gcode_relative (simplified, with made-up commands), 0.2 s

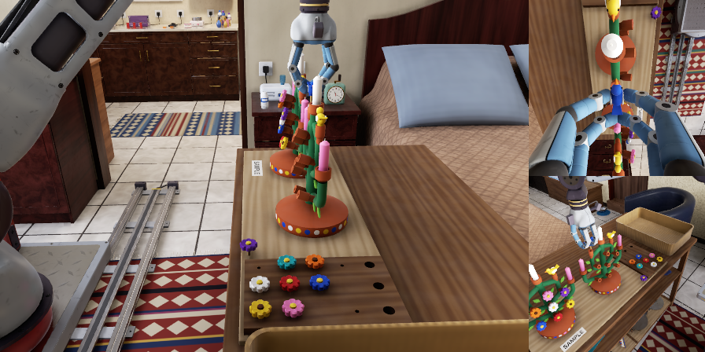R 784 472 304, 0 0 -100, -100 0 0, 12, tips 18 -14 146, 18 15 146, -18 6 143, -18 -5 143. Base. Camera 652 -433 512, 3 90 -42, 100 -4 -1

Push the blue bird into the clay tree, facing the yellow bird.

G91 G1 X0.7 Y0.1 Z-3.5 A0.5 B-0.8 C0.0 S0.0
